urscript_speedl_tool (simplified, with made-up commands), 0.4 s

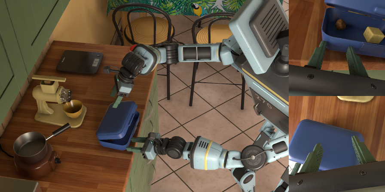R -188 1322 1330, -44 89 -8, -17 1 98, 60. L -119 1463 1195, -89 29 35, 36 -1 93, 42. Camera 1484, -3 70 71, 100 4 0

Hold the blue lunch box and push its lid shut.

right: speedl(in_tool([-0.146, -0.083, 0.069, -0.12, 0.02, 0.26]), a=5)
right: rq_move(116)
left: speedl(in_tool([0.000, 0.000, 0.000, 0.00, 0.00, 0.00]), a=5)
left: rq_move(158)
